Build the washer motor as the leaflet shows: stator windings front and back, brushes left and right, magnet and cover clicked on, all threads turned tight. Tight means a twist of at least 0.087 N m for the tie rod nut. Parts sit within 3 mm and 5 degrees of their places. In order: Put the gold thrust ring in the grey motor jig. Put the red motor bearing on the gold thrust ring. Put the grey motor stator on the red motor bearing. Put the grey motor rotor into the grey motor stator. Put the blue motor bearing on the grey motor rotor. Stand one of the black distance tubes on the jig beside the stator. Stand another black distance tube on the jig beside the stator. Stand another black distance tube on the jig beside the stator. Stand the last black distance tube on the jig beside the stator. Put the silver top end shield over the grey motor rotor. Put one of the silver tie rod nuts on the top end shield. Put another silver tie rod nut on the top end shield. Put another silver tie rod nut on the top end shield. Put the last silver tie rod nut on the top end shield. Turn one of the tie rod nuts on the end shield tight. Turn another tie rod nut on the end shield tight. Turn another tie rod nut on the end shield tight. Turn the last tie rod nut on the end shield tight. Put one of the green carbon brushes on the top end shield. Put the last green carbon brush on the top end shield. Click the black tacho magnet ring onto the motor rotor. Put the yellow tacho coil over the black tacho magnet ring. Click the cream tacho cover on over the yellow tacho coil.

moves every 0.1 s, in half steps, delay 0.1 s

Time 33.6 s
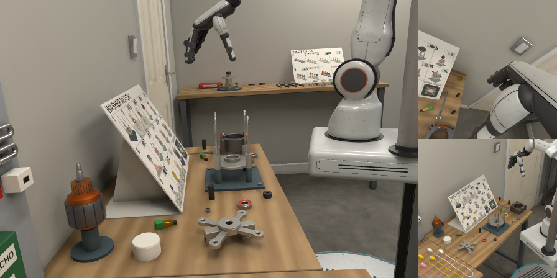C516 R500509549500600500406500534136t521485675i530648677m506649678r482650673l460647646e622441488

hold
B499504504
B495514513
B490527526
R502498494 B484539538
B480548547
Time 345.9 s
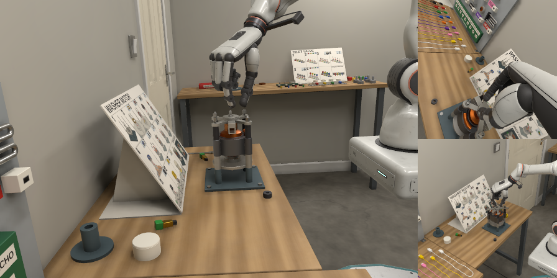C516 R515535465496600497421495439006t521547676i522586678m509562605r486557594l469555585e636440466

R479498522502466501500
R479498522502464501500
R481500523500464500500
R481502523500466500500
R479502522502466501500
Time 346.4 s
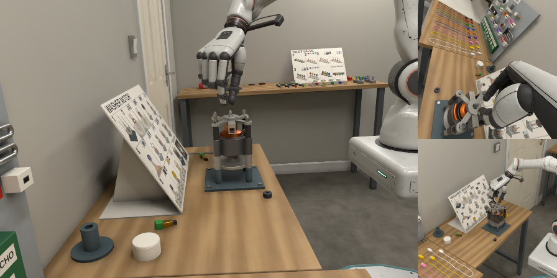C516 R509535471495600497446495416006t521547676i522586678m509562605r486557594l469555585e619441471

R480502520502466501500
R482504521500466500500
R482504521500466500500
R482506521502466501500
R485508516502472501500
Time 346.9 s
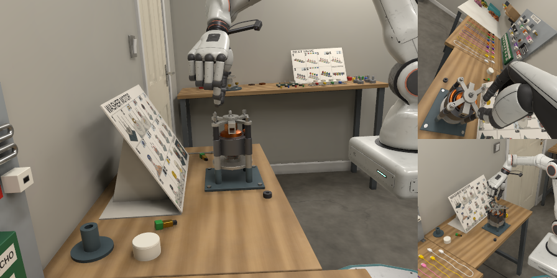C516 R503536477495600496477495403006t521547676i522586678m509562605r486557594l469555585e603446478

R490514510500480500500
R495526504
R500534500501498498500
R503530500
R503520500
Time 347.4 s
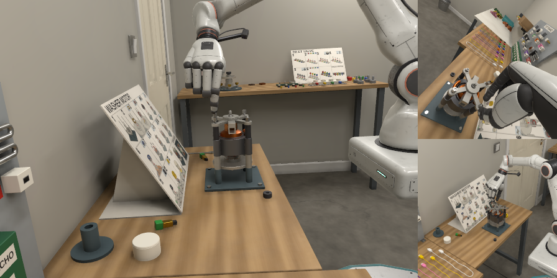C516 R500542479495600496492495400006t521547676i522586678m509562605r486557594l469555585e594451480

hold
R502500501
hold
R503498500
Rt500503500i500497500
Rt500504500i500496500
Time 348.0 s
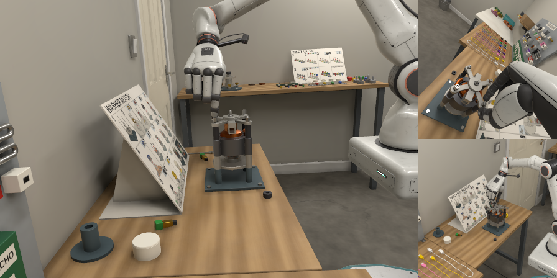C516 R500545479496600496492496400006t521547676i522586678m509562605r486557594l469555585e594451481

Rt500504500i500496500
Rt500504500i500496500
Rt500499500i500496500
Ri500495500
Rt501507498i501494498m500500499r500500499l501501499
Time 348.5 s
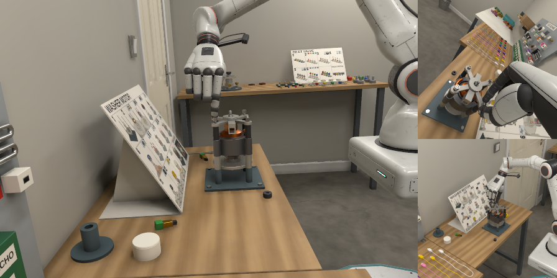C516 R500545479496600496492496400000t521550677i522582678m509562605r486557594l469555585e594451481

Rm500500497r500501497l501501497
Rt501508499i501494498m500500496r500500496l501500496
Rt500507498i501493498m500500496r500500496l500500496
Rt500508498i501492497m500500495r500500496l500500497
Rt501509498i502490497m500500496r500501496l500501497
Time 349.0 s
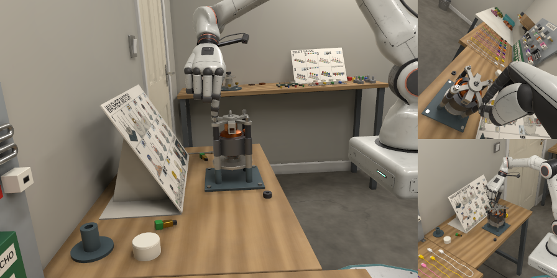C516 R500544479495600496492496400000t522552677i523580678m509562601r486557590l470556581e594451481

Rt501510497m500500496r500501496l501501497
Rt501511497i502489497m500500496r500501496l501501497
Rt501512496i502487495m500500496r500501496l500501497
R503500500499506502500t501513496i502486495m500500496l500501497
R503500500497526500500m500501496r499501497l500501497
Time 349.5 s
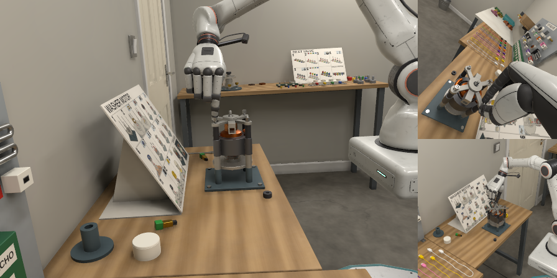C516 R500544479495600496492496400000t522553676i523579678m509562595r486558584l470557576e594451481

R503498500497544500500t501515495i502486495r499502498l500501498
R503498500497552500500t502517495i503484495m500501497
R500498500497554500500t503518494i503484494m500500499r500502499
R500498500498554499500t505518494i503483493
R502498501498552499500t505520494i502482493m500500501r500501500
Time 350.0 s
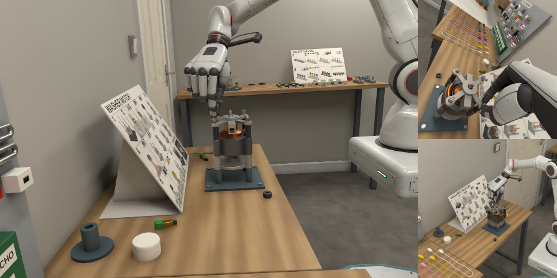C516 R500544479495600495455494411000t519553676i524578678m509564590r486560581l469559573e604446478

R502498501497554500500t507521493i502482493r500500501l501500501
R502498501499554502500t508522493i502481493m500500501
R502498501499552502500t510523492i503480492
R502498501498552499500i503479491
R504498498498554499500t510523492i504478491
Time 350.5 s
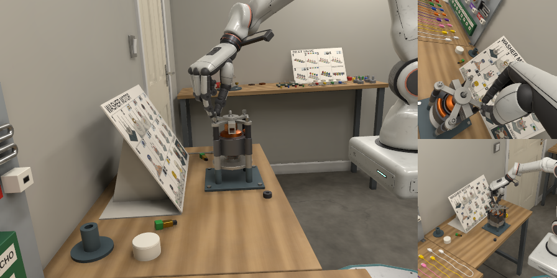C516 R500544480495600495417493444000t517555676i523578678m509563591r486561581l469559574e617442472

R505498494498546499500t510522492i504478491
R506498492500526500500t510522492i504478491m500500499r500500499l500500499
Rt512522491i504477490
R506498492t508523491i505475489r499501498
hold
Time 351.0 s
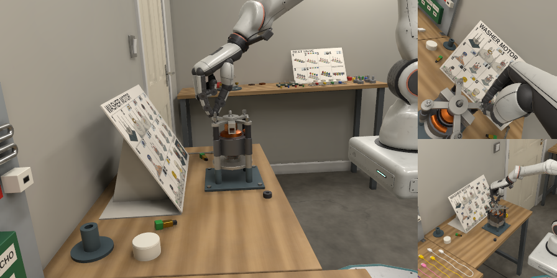C516 R500544481495600496404494474000t516560674i523576677m509563591r486560581l469559573e625440469

Rt507517494i504478491m500500499
Rt506501500i502491497m500500503r500499502l501499502
Rt505488504i500504501m500499507r501495505l501496504
Rt506481505i499509501m500499506r500499507l501498507
Rt507477505i498511500m500497507r500499504l501499505
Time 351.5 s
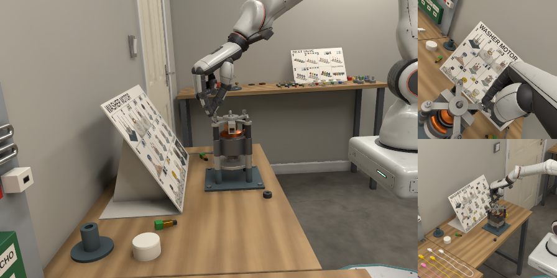C516 R499544480494600496404493474000t514567671i524576678m509563594r486559583l469557575e625440469

Rt510477505i499507500m500498506r500500503l501500503
Rt508486502i499503500m500498505r500500503l500500502
Rt501499500m500500503r500500503l500500502
Rt498504499m499501503r500500503l500500502
Rt498506500r500500503l501500502
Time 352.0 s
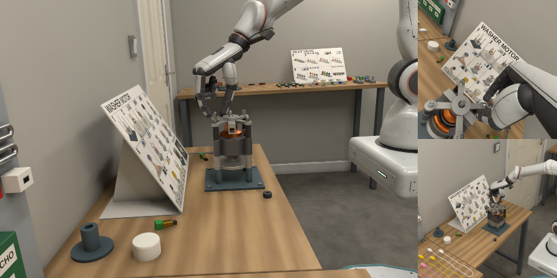C516 R500544480495600496404494473011t524541677i522586678m509560603r486558589l469556581e625440469

Rt499503500m500501502r500500503l501500502
Rm500501501r500499502l501500502
Rr500499502
hold
R502484501
R502466501
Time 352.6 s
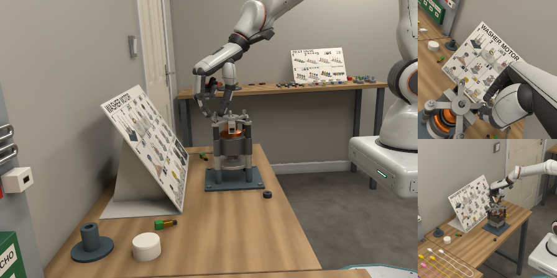C516 R500544480495600496404494473006t522546677i522586678m509562605r486557594l470556584e625440469

R502462497497506500500
R503472492496512499500
R501482486494520498500
R499486482492528497500
R498492479490532497500
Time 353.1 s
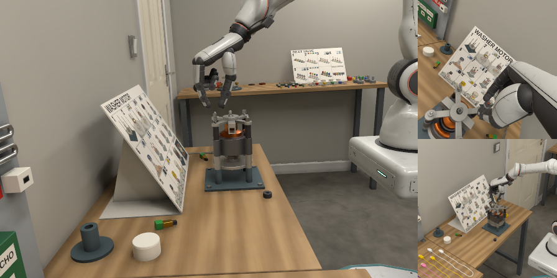C516 R500537478495600493402494482006t522546677i522586678m509562605r486557594l470556584e630440467

R495494479491534498500
R495494479490534500500
R495496479490534500500i501500500
R500498480488536499500m499500500
R504498478489536502500
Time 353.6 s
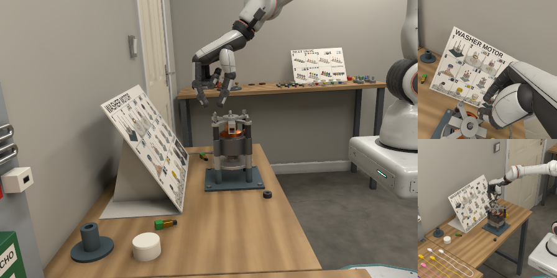C516 R499536472493599485401496514006t522546677i522586678m509562605r486557594l470556584e634440466

R508500476489536502500i499500500m501500500
R509500477489536502500m501500500
R509498477490534503500
R509498477490534503500
R508502476490536503500
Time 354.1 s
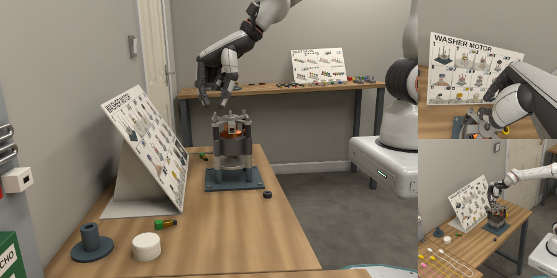C516 R500535465486597478411498546006t522546677i522586678m509562605r486557594l470556584e639440466

R507504478489536504500
R503506482492530504500
R501510488495522504500
R500520493496514502500
R501532496
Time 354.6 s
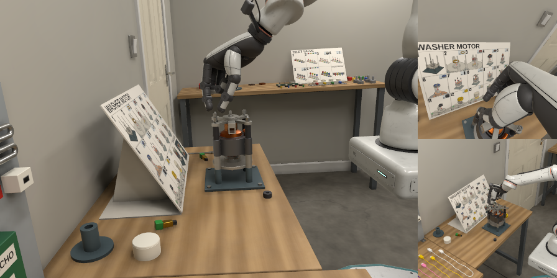C516 R501537459476594476429499570006t522546677i522586678m509562605r486557594l470556584e640440466

R501534498
R502528501
R502514501
hold
hold
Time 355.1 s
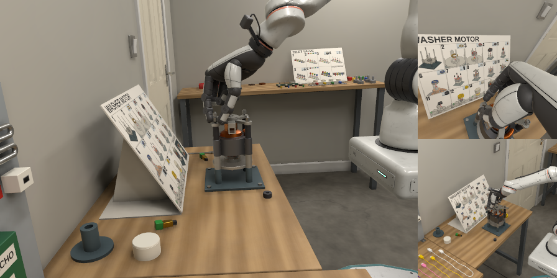C516 R501544459475594476431500572006t522546677i522586678m509562605r486557594l470556584e636440466

hold
R497500520500502500500
R492500534
R475500514
R466498482t500504499
R491500458t504508499
